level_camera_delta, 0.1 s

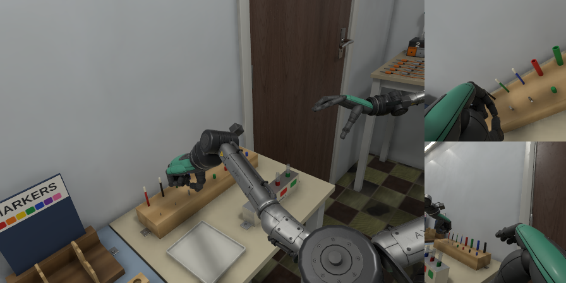R 327 470 855, -78 53 -34, -62 -70 36, 96, tips 15 -12 123, 21 106 124, 4 106 125, -13 107 122, -28 104 102. L -110 508 629, -10 99 6, 80 11 -58, 0, tips 18 -36 106, 19 -53 108, 6 -43 72, -10 -40 64, -21 -40 58. Base. Camera 610, -5 51 86, 100 10 0

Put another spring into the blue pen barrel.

R500499500500500500500t500500500i500500500r500500500 L554492503499517500500t500499500i500500500m500500500r500500500l500500500 B500500500
